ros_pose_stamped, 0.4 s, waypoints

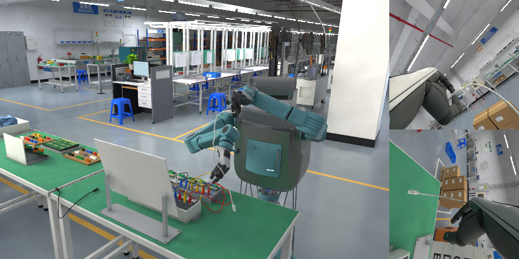R 566 -48 243, 41 -40 -82, 70 71 0, 14, tips 15 26 125, 15 67 126, 6 43 74. L 630 69 563, 77 20 -61, -59 -16 -79, 0, tips 18 -36 105, 19 -56 107, 6 -45 62. Base. Camera 1626 588 832, -79 -55 -28, -57 82 1
right_pose: {position: {x: 0.5661, y: -0.0483, z: 0.2427}, orientation: {x: 0.361, y: 0.882, z: -0.114, w: 0.280}}
right_gripper: {position: 0.0139}
right_thumb: {thumb_x: 0.0150, thumb_y: 0.0264, thumb_z: 0.1248}
right_index: {index_x: 0.0155, index_y: 0.0673, index_z: 0.1256}
right_middle: {middle_x: 0.0063, middle_y: 0.0434, middle_z: 0.0742}
left_pose: {position: {x: 0.6301, y: 0.0689, z: 0.5625}, orientation: {x: -0.712, y: 0.546, z: -0.270, w: 0.350}}
left_gripper: {position: 0.0000}
left_thumb: {thumb_x: 0.0182, thumb_y: -0.0359, thumb_z: 0.1050}
left_index: {index_x: 0.0186, index_y: -0.0564, index_z: 0.1072}
left_middle: {middle_x: 0.0064, middle_y: -0.0453, middle_z: 0.0623}
base: {forward: 0.0000, left: 0.0000, turn_left: 0.000}

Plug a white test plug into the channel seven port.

right_pose: {position: {x: 0.5579, y: 0.0224, z: 0.2140}, orientation: {x: 0.361, y: 0.883, z: -0.115, w: 0.279}}
right_gripper: {position: 0.0138}
right_thumb: {thumb_x: 0.0150, thumb_y: 0.0264, thumb_z: 0.1250}
right_index: {index_x: 0.0153, index_y: 0.0677, index_z: 0.1257}
right_middle: {middle_x: 0.0063, middle_y: 0.0434, middle_z: 0.0740}
left_pose: {position: {x: 0.6304, y: 0.0688, z: 0.5752}, orientation: {x: -0.705, y: 0.540, z: -0.280, w: 0.365}}
left_thumb: {thumb_x: 0.0209, thumb_y: -0.0510, thumb_z: 0.0978}
left_index: {index_x: 0.0225, index_y: -0.0401, index_z: 0.0958}
left_middle: {middle_x: 0.0064, middle_y: -0.0449, middle_z: 0.0626}
base: {forward: -0.0001, left: 0.0000, turn_left: 0.000}
